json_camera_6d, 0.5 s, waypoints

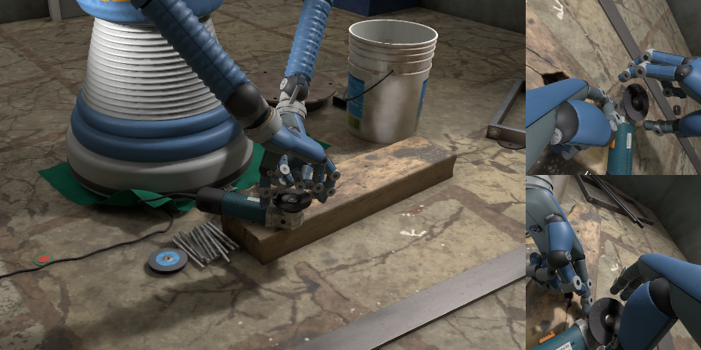R 76 49 1527, -3 87 48, 95 -12 27, 120, tips 27 2 198, 42 148 200, 11 148 199, -18 65 107. L 6 9 1622, -67 56 -49, -63 -78 -3, 0, tips 55 -124 151, 50 -175 194, 10 -65 103, -18 -60 95. Camera 976, 1 -87 -49
{"right": {"position": [0.076, 0.049, 1.527], "rotation": [-0.297, -0.470, 0.831, 0.954, -0.120, 0.273], "gripper": 0.120, "thumb": [0.027, 0.002, 0.198], "index": [0.042, 0.148, 0.200], "middle": [0.011, 0.148, 0.199], "ring": [-0.018, 0.065, 0.107]}, "left": {"position": [0.006, 0.009, 1.622], "rotation": [0.395, -0.286, -0.873, -0.626, -0.779, -0.028], "gripper": 0.000, "thumb": [0.055, -0.124, 0.151], "index": [0.050, -0.175, 0.194], "middle": [0.010, -0.065, 0.103], "ring": [-0.018, -0.060, 0.095]}}

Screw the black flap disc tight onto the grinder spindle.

{"right": {"position": [0.074, 0.051, 1.527], "rotation": [-0.536, -0.422, 0.731, 0.844, -0.251, 0.474], "gripper": 0.120, "thumb": [0.027, 0.002, 0.198], "index": [0.042, 0.148, 0.200], "middle": [0.011, 0.148, 0.199], "ring": [-0.018, 0.065, 0.107]}, "left": {"position": [0.005, 0.008, 1.622], "rotation": [0.395, -0.291, -0.872, -0.627, -0.778, -0.025], "gripper": 0.000, "thumb": [0.055, -0.124, 0.151], "index": [0.050, -0.176, 0.193], "middle": [0.009, -0.065, 0.104], "ring": [-0.018, -0.060, 0.095]}}
